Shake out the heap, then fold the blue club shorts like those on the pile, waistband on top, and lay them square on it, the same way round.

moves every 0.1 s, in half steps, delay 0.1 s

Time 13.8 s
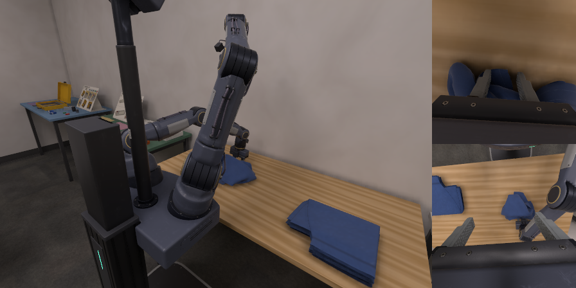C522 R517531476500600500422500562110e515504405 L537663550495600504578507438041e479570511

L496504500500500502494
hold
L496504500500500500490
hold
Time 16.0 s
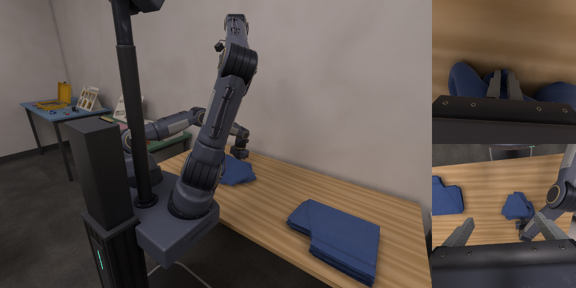C522 R517531476500600500422500562110e515504405 L537662551494600505578508438010e480570511

hold
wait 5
L498496498
L500484500498502498500
L504468504498502496500
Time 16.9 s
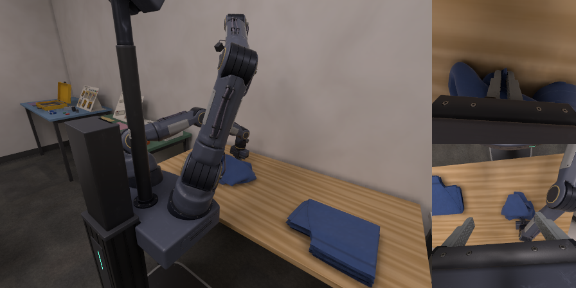C522 R518531476500600500422500562110e515504405 L537662551494600504578508438010e479570511

L504452506
L502438502498496498500
L500426500498490496500
L496424500498484496500
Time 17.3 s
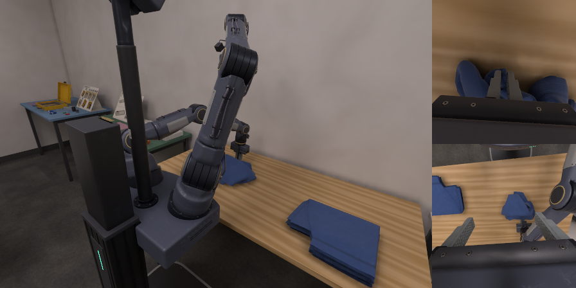C522 R517531476500600500422500562110e515504405 L538652552496600503579505439010e477563512

L494424500498482498500
L492426498498480498500
L492424498498480498500
L488424495498478498500
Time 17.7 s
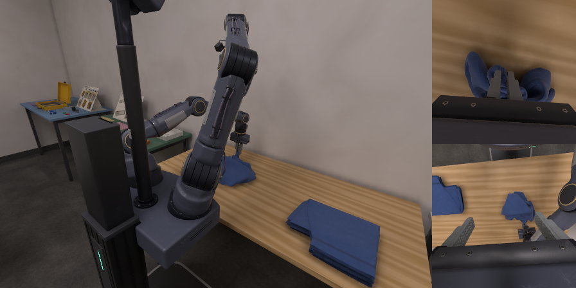C522 R517531476500600500422500562110e515504405 L537636552498600502587502450010e474553510

L484428495498480498500
L484434493498482498500
L484446493498484498500
L488460493498488498500
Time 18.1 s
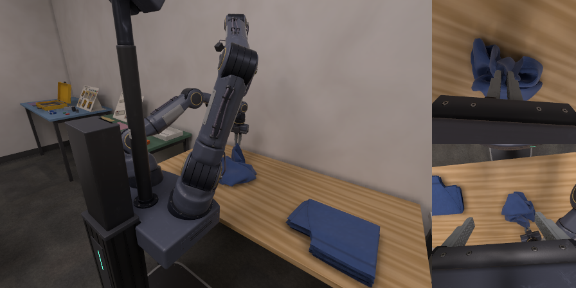C522 R517531476500600500422500562110e515504405 L534621551500600500593500463010e470544509

L490470496500492500500
L494484496500496500500
L496494498
hold
